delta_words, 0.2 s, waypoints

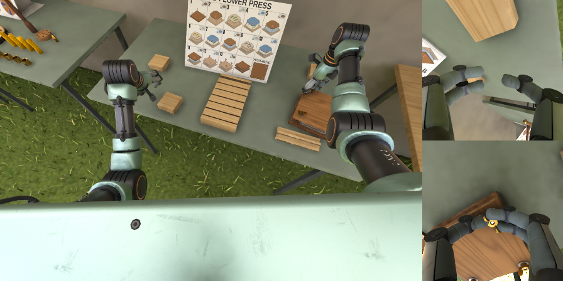R 422 556 514, 0 100 0, 84 0 54, 3, tips 0 -14 129, 12 -1 127, -12 12 131. L -250 527 510, -1 82 58, -80 34 -49, 24, tips 0 22 129, 12 -20 131, -12 -20 130. Base. Camera 613, 0 89 45, 100 0 0

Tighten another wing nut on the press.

R right 1 down 5 near 3 cw 1 close 3t500514492i500496496m500479488 L right 0 tipaway 0 open 1t500500500i500500500m500500500 B500500500
